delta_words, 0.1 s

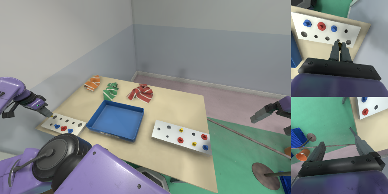R 486 351 170, 0 100 0, -88 0 47, 94. L -561 480 299, 0 100 0, -96 0 27, 11. Base. Head 28 48. Camera 1390, 0 74 67, 100 0 0

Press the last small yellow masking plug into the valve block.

R down 1 L right 47 up 16 away 26 tipaway 0 close 10 B500500500
